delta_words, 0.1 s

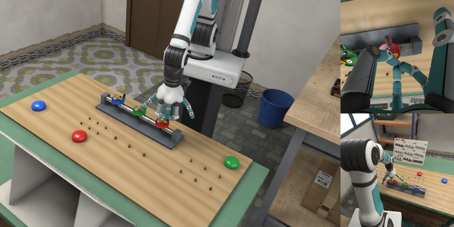R 72 700 942, 0 100 -1, -11 -1 -99, 7, tips 0 -10 132, 95 -31 143, 7 10 133, -7 9 133, -101 -33 139. Base. Camera 812, 7 58 81, 99 -12 0

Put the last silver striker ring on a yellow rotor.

R left 2 away 4 tipaway 0 close 7t500503498i500500500m498497498r502497498l500500499 B500500500
